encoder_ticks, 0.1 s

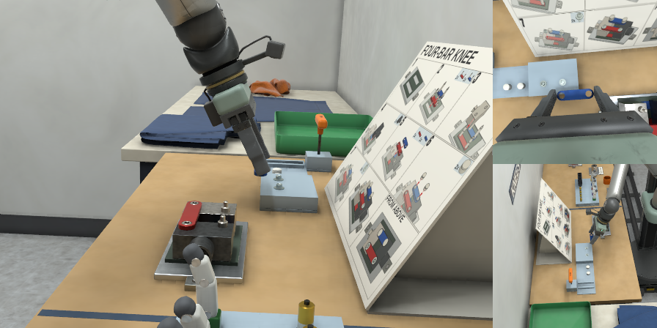R joints 86 35 49 106 -66 48 -91, 365 -470 81, 1 -44 -90, -100 -1 -1, 73. Torso joints 405. Camera -444 -470 282, 97 3 -25, 4 -100 4
3026,2449,2603,3259,1298,2591,1015,73,405

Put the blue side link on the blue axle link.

3110,2386,2619,3352,1308,2534,1001,69,406
